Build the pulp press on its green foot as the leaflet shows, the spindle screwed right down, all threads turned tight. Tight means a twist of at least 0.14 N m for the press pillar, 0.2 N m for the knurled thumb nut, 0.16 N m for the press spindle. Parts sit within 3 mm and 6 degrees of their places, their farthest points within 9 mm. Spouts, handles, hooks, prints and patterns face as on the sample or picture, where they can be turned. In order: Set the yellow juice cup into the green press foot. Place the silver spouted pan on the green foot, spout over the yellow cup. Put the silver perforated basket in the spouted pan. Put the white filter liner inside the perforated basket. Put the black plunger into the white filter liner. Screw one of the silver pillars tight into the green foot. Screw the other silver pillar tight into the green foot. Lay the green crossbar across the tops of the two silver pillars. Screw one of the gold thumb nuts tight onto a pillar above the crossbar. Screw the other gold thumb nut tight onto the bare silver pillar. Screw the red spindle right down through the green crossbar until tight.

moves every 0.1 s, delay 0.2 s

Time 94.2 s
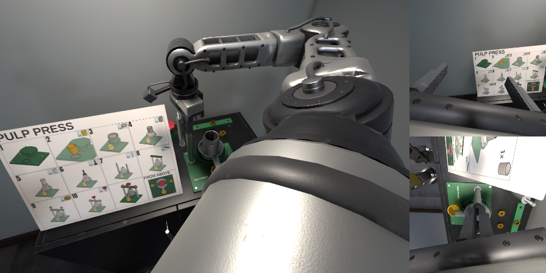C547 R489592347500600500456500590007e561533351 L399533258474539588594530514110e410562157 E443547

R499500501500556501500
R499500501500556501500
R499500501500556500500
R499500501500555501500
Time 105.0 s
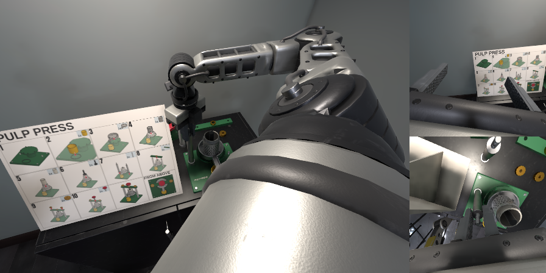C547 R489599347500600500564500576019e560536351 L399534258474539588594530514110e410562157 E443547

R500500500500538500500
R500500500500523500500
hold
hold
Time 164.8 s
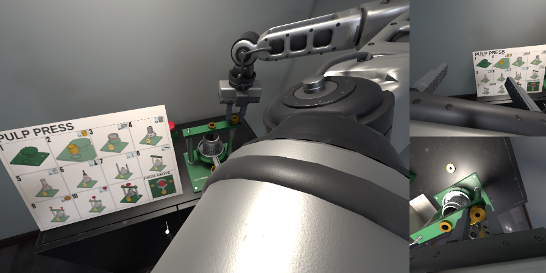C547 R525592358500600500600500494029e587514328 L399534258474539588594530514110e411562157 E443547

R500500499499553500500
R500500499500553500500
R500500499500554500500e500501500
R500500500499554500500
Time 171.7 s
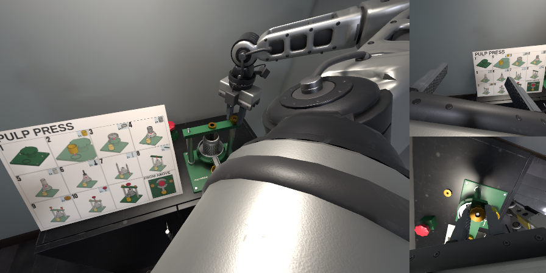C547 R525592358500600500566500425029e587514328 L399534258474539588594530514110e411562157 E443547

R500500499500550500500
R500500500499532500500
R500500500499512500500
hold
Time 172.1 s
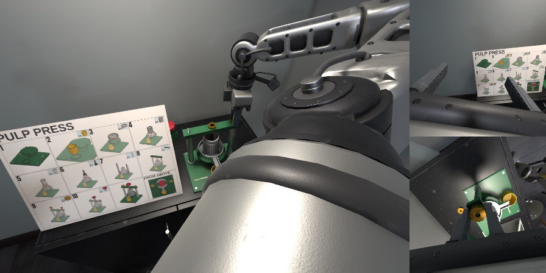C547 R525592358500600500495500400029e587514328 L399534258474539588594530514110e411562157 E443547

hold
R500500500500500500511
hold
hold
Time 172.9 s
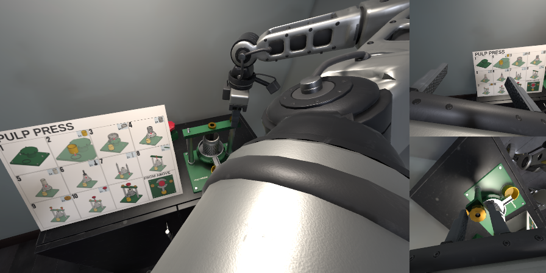C547 R525592358500600500485500401040e587513328 L399534258474539588594530514110e411562157 E443547

R500500500500449500500e501503500
R500500500500447500500
R500500500500447500500
R500501500500447500500
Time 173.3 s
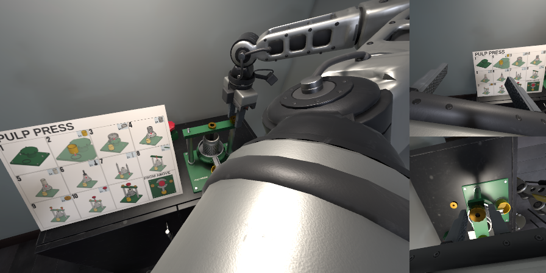C547 R525592358500600499543499410040e587514328 L399534258474539588594530514110e411562157 E443547

R500500500500447501500e501502499
R500500500500446501500
R500500500500446500500
R500500500500447500500
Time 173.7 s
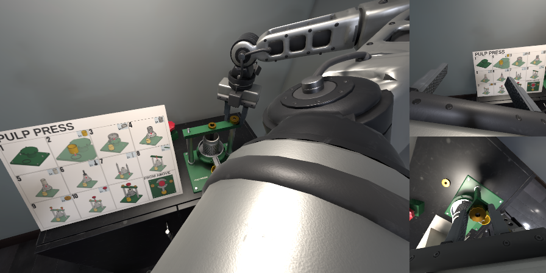C547 R525592358500600499594500466040e587514328 L399534258474539588594530514110e411562157 E443547

R500500500500447500500e502502499
R500500500500447500500
R500500500500446500500
R500500500500446500500
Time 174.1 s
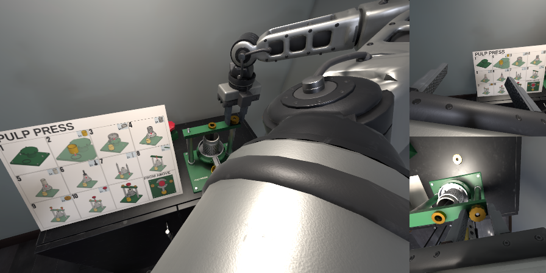C547 R525592358500600499590500543040e587514328 L399534258474539588594530514110e411562157 E443547

R500500500500447501500e501502499
R500500500500447501500
R500500500500447500500
R500500500500447500500
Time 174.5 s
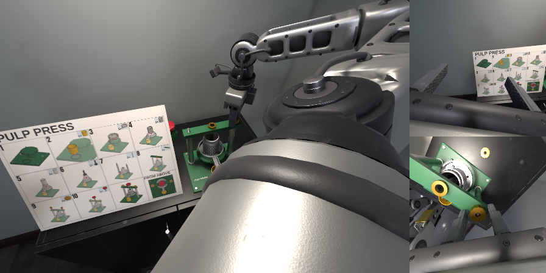C547 R525592358500600500533501594040e587515328 L399534258474539588594530514110e411562157 E443547

R500500500500447500500e502503499
R500500500500447500500
R500500500500446500500
R500500500500446500500
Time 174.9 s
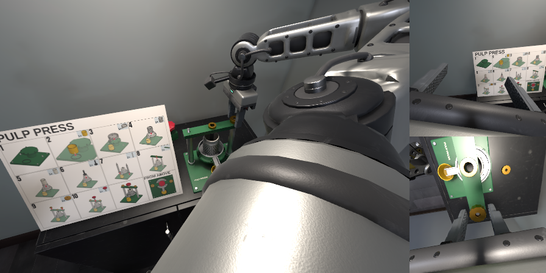C547 R525592358500600500457500590040e587515328 L399534258474539588594530514110e411562157 E443547

R500500500500447500500
R500500500500451500500e501503500
R500500500500468500500
hold
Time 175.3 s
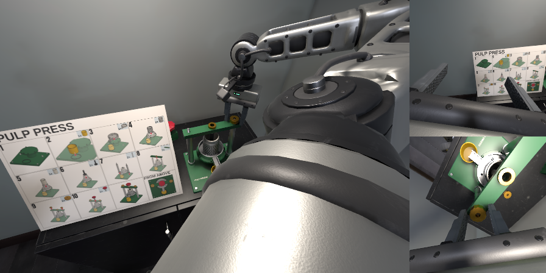C547 R525592358500600500409500542040e587515328 L399534258474539588594530514110e410562157 E443547

hold
R500500500500500500482
hold
hold
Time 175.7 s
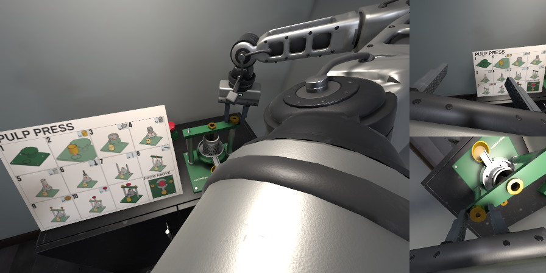C547 R525592358500600500401500515040e587516328 L399534258474539588594530514110e411562157 E443547

hold
R500500500500504500500
R500500500500522500500
R500500500500541500504
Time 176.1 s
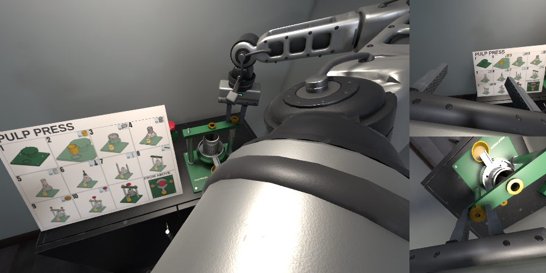C547 R525592358500600500401500516029e587516328 L399534258474539588594530514110e411562157 E443547

R500500500500551500500
R500500500500553500500e500501500
R500500500500553500500
R501500500500553500500
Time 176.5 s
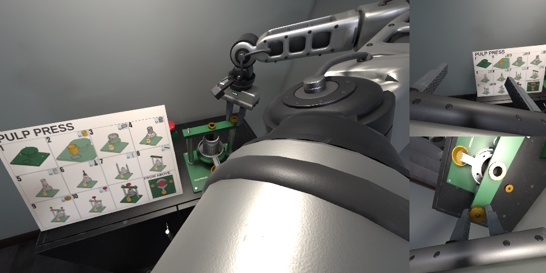C547 R525592358500600500421500561029e587515328 L399534258474539588594530514110e411562157 E443547

R501500500500553500500
R500500500500553500500e500501500
R500500500500553500500
R500500500500553500500
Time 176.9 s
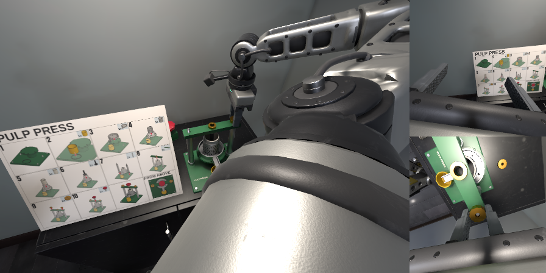C547 R525592358500600500486500599029e587515328 L399534258474539588594530514110e411562157 E443547

R500500500500554500500
R500500500500554500500e500501500
R501500500500553500500
R500500500500553500500
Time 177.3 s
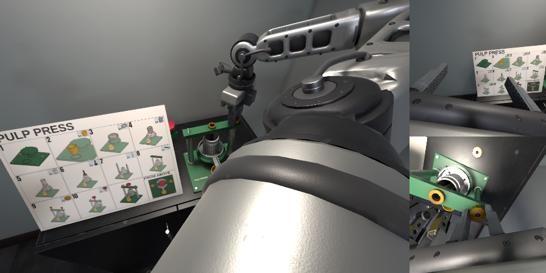C547 R525592358500600500568500573029e587514328 L399534258474539588594530514110e411562157 E443547

R500500500500553499500e500502501
R500500500500553500500
R501500500500553500500
R500500499500553499500
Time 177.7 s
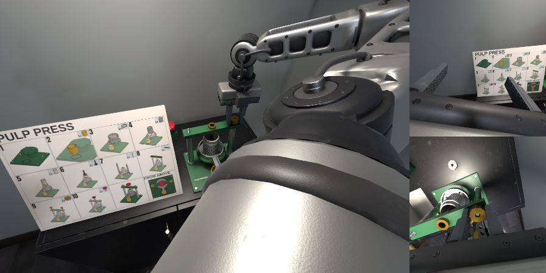C547 R525592358500600500600500504029e587515328 L399534258474539588594530514110e411562157 E443547

R500500500500553499500
R500500500499553500500e499501501
R500500500500553500500
R500500499500553500500
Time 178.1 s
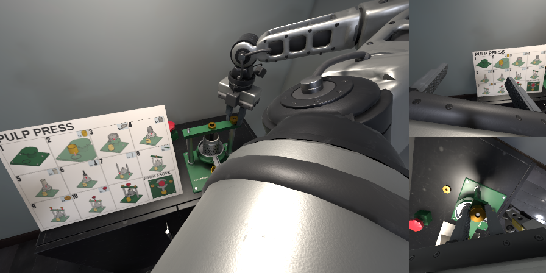C547 R525593358500600500574500433029e586514328 L399534258474539588594530514110e411562157 E443547

R500500500499554500500e499501501
R500500500499551500500
R500500500500534500504
R501500500500515500504
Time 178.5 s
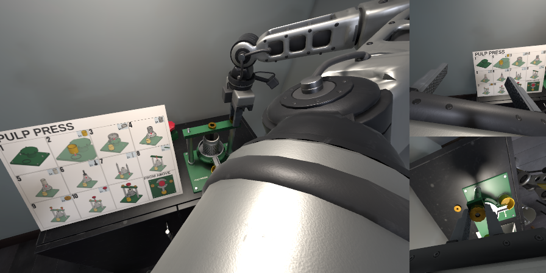C547 R525592358500600500508500400028e587514328 L399534258474539588594530514110e411562157 E443547

hold
hold
hold
hold
R501500500500502500515
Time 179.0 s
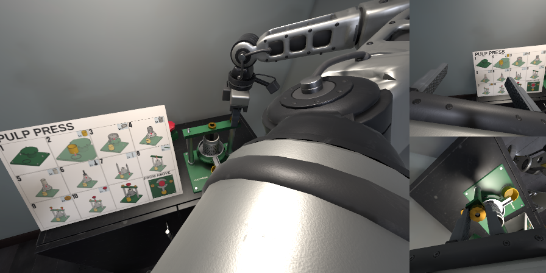C547 R525592358500600500489500401029e587514328 L399534258474539588594530514110e411562157 E443547

hold
hold
hold
hold
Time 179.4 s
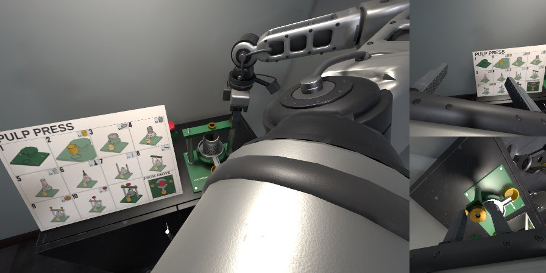C547 R525593358500600500487500401044e587514328 L399534258474539588594530514110e411562157 E443547

hold
R500489500
R500479500500499500500
R500476499500492500500
R499480499499482500500
R499487500499466500500e502504499
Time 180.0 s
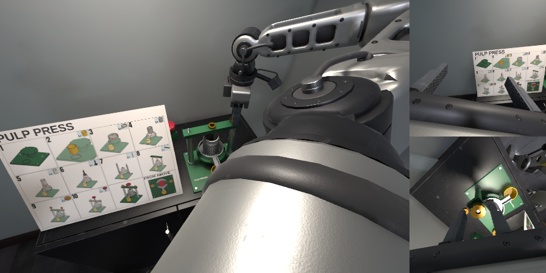C547 R525589358500600500487500401044e587513327 L399534258474539588594530514110e411562157 E443547

R500494501500451500500e501505500
R500498501501445500500e501504500
R500498500500444500500
R500498499500443500500
